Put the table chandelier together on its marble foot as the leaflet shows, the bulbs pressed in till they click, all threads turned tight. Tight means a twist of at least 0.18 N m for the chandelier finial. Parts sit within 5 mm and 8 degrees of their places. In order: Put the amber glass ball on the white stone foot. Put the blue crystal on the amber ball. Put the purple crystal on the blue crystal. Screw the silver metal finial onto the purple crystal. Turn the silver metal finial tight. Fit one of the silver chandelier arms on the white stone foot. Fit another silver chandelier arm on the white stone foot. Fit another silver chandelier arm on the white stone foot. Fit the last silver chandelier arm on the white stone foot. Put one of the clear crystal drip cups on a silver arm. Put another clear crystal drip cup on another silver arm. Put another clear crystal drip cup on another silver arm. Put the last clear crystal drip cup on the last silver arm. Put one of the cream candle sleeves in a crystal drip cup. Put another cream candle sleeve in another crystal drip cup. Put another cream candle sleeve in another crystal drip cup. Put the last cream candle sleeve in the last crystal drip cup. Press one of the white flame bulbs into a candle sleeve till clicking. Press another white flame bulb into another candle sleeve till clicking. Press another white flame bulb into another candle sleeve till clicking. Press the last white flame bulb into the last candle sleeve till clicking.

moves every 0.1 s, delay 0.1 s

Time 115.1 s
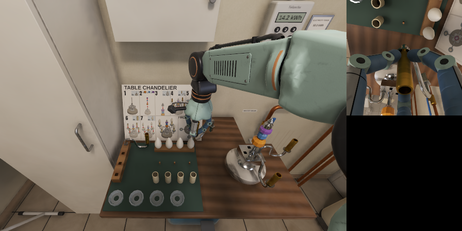C541 R531602342499600501548500588013t500486645i512507646m487508646e552517261 E500541

R537508493500534499500
R532510494500528499500
R525511496500521499500
R517511497500515500500
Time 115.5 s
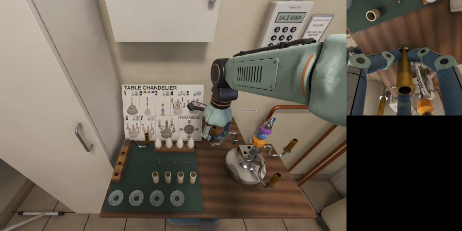C541 R544606339500600501580499560013t500486645i512507646m487508646e555515258 E500541

R512510498500511500500
R506508499500506499500
R502506500500503499500
R501504500500502499500
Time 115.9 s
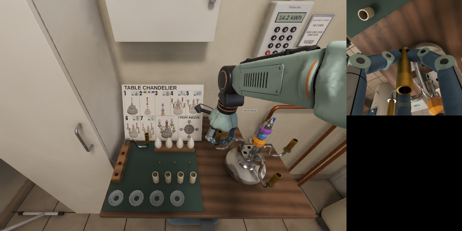C541 R548610339500600501586499551013t500486645i512507646m487508646e556515258 E500541

hold
hold
R500500500500500500500
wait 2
R506502500
R512504501
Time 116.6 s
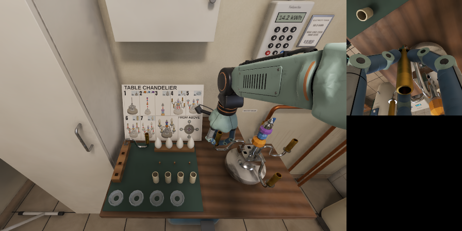C541 R548610339501600501587499550013t500486645i512507646m487508646e556516259 E500541

R514505501499499499500
R513505501i474487482m526486482
R508505501500500499500
R503504500
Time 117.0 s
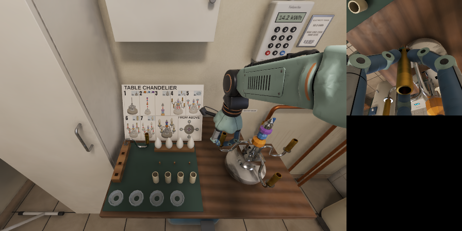C541 R554613339501600500586499550013t500486645i511507646m487508646e557516260 E500541

R501504500
R500505500
R500507500
R500507500
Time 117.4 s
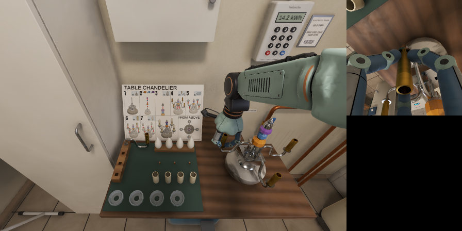C541 R554615339502600500586498550013t500486645i511507646m487508646e557516261 E500541

R500504500
hold
hold
R499505500
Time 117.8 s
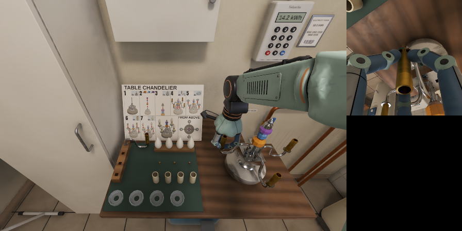C541 R554616339502600500586498550013t500486645i511507646m487508646e556517261 E500541

R499509500
R500510500
R500509500500500499500t500513493i480490487m520489487
R500506500t500505498i493496497m507496497
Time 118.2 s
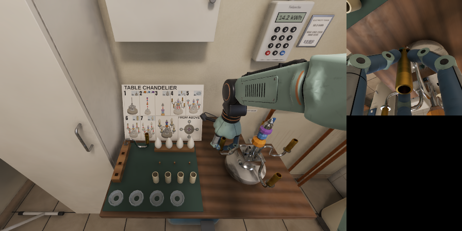C541 R554620339502600500586498550013t500486645i511507646m487508646e556517263 E500541

Rt500499500i501500500m499501500
Rt500497500i503502500m497502500
Rt500496500i503503500m497502500
hold
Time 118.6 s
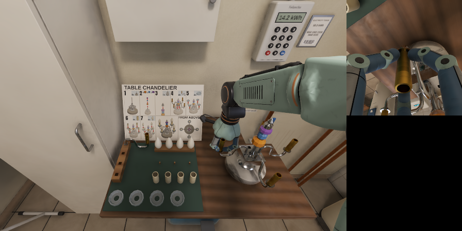C541 R554621339503600500586498550018t500483646i514508646m485509646e556517263 E500541

Rm498501500
Ri503501500m498501500
R500498500t500499500i503501500
R499487500t500498500i503501500
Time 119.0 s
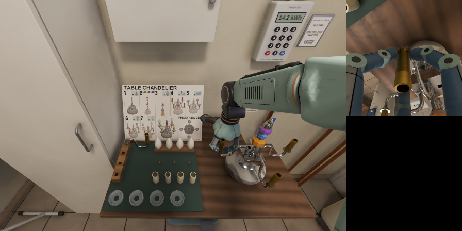C541 R554621339503600500586498550024t500480646i517510646m482510646e556517263 E500541

R499474500t500498501
R499459500500496500500
R497449500500491500500t500498500i502501500m498501500
R490448503500480501500t500499500
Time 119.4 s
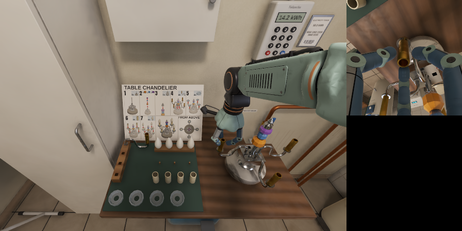C541 R554604339503600501583497556027t500478647i519511646m481510646e556515257 E500541

R483455506499470501500t500499500
R474467509499466501500
R466480511499465501500
R463492512499464501500
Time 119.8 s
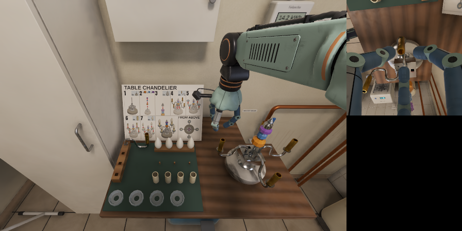C541 R543589343501600501548499588030t500477646i520512646m480511646e555515258 E500541

R464500512500464501500
R466504512500465501500
R467506511500465501500
R468509510500464501500
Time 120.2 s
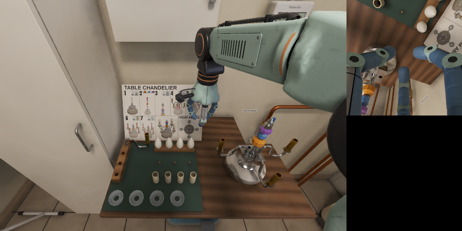C541 R528590348501600500495500600030t500477646i520512646m480511646e550519265 E500541

R469510510501465501500
R470511509501466502500
R470512509501465502500
R471513510501464501500
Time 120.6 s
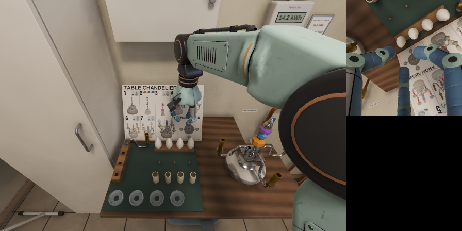C541 R514595352499600501445499583030t500477646i520512646m480511646e545523272 E500541

R471513510501465501500
R471514509501465501500
R470515509501464501500
R470517510501465501500
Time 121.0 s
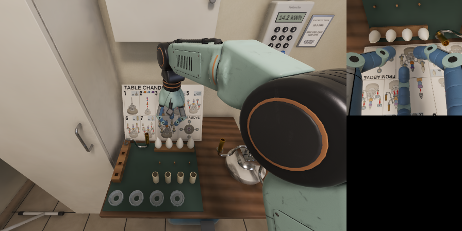C541 R501601357498600500410498543030t500477646i520512646m480511646e539528279 E500541

R469518510501465501500
R468520510502465501500
R468522510502465502500
R466526511502465502500
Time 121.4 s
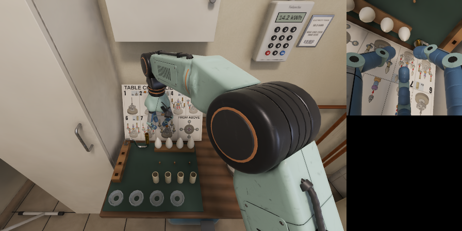C541 R489608361497600500400497497030t500477646i520512646m480511646e533534284 E500541

R466529511502467501500
R474527508502475501500
R485521504501484501500
R494512502501492501500
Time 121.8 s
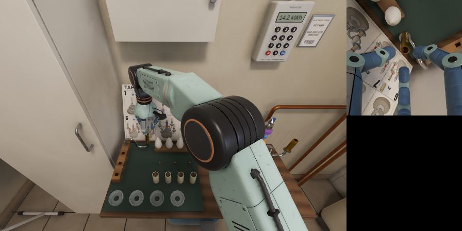C541 R476620365496600500412496454030t500477646i520512646m480511646e524546292 E500541

R498506501501496500500
hold
hold
hold
R500510500
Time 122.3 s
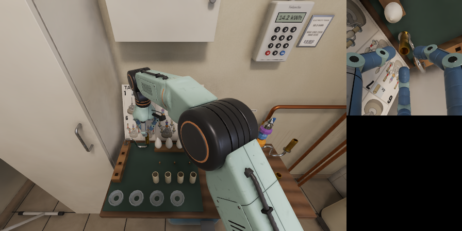C541 R476622365496600501413497450030t500477646i520512646m480511646e523547292 E500541

R500522500
R499530500
R498532500
R498529500500500501500
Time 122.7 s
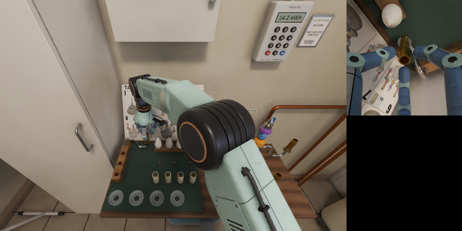C541 R475632365496600501413497450030t500477646i520512646m480511646e522549294 E500541

R499524500t500505500i496498500m504498500
R500514500
Rt500505500i496498500
Rt500505500i496497500m504498500
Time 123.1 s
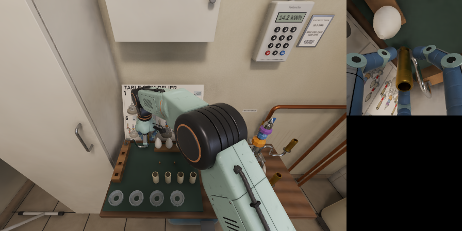C541 R475640365495600501413496450023t500481647i517510646m483510646e521551295 E500541

Rt500505500i496497500m504498500
Rt500505500
Rt500499500i496498500m504498500
Rt500505498i495497498m505497498
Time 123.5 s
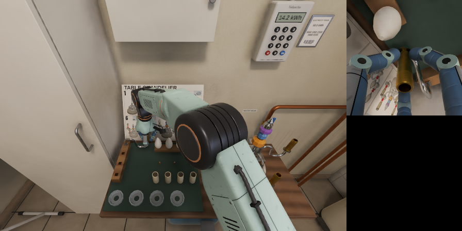C541 R475640365495600501413496450016t500484647i514508647m486508647e522551295 E500541

Rt500513493i485491491m514492491
Rt500521488i477487483m523487484
R500499500t500522487i475485481m525486482
R499491500500500498500t500521488m524486483
R498482501500500497500i476486483
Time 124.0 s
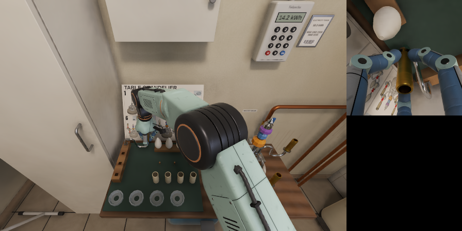C541 R475639365496600501413497450013t500487646i512507646m487508646e521551295 E500541

R498477501t500520489
R500474500500502500500
R509467498499512500500
R519462496499524500500
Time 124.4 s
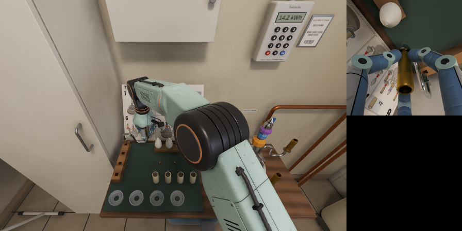C541 R476627365498600501410498457013t500487646i512507646m487508646e522548293 E500541

R528463495499531500500
R534469496499534500500
R535474497499535500500
R534478497498534500500
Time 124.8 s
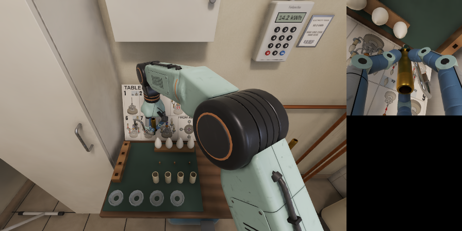C541 R488614363497600501400497499013t500487646i512507646m487508646e529540288 E500541

R532480498498534499500
R532481499499535499500
R532483499499535499500
R531484500499535500500
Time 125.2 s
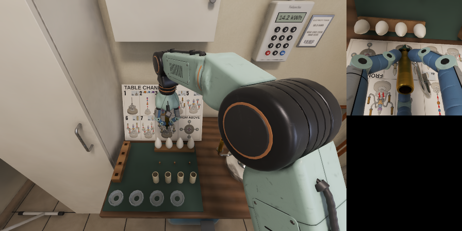C541 R504605362498600501417498556013t500487646i512508646m487508646e538532283 E500541

R530486501499535500500
R529487501499534499500
R529487501499534499500
R529487502500535500500
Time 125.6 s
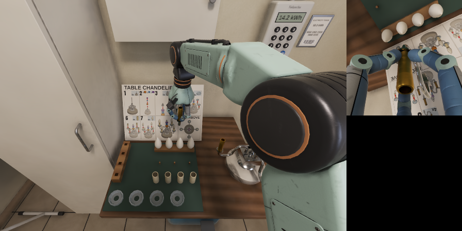C541 R517599362499600500456499590013t500487646i512508646m487508646e544528280 E500541

R529488503500535500500m524485482
R529489502499535499500
R528489503499534499500
R528489504500534500500
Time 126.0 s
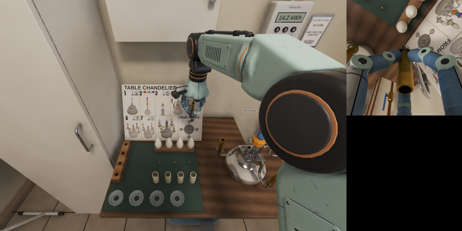C541 R530594363499600501508499600013t500487646i512508646m487508646e548527279 E500541

R529490504500535500500
R529491504500535499500
R528492505500534499500
R529493505499534499500
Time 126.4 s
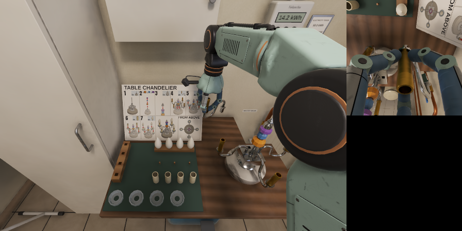C541 R542590365500600501557499582013t500487646i512508646m487507646e552526279 E500541

R530493506499535500500
R530493507500535500500
R530494507500534499500
R531496507500535499500
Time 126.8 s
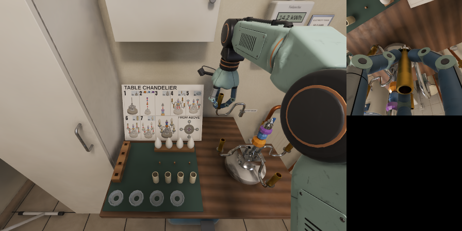C541 R555587368500600501591500541013t500487646i512508646m487507646e557528281 E500541

R532498508500535500500
R533499509500535500500
R533501510500534499500
R533505511500535499500
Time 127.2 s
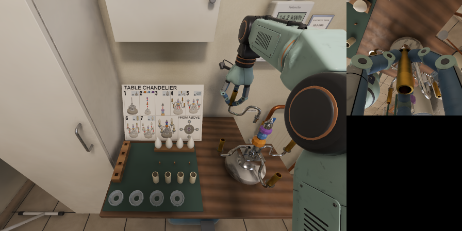C541 R570586372500600501599500490013t500487646i512508646m487507646e561531286 E500541

R534510512500535499500
R533516513500535499500
R530525512500535500500
R525532511500533500500
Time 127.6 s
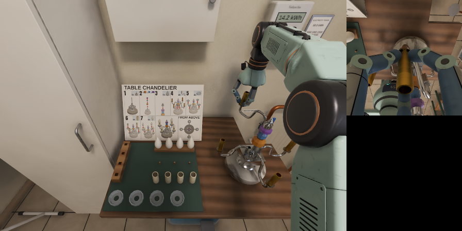C541 R584594377501600500580500440013t500487646i512508646m487507646e567538292 E500541

R517532507500528499500
R509529504500521499500
R504522502501515500500
R501516501501510500500
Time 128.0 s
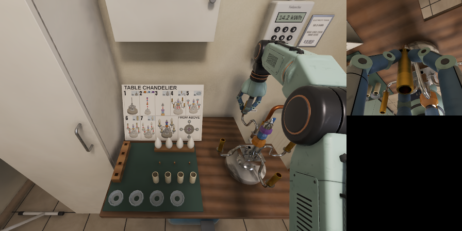C541 R589606379501600500555500417013t500487646i512508646m487507646e570541295 E500541

R500510500500506499500
R500507500500504499500
R500504500
hold
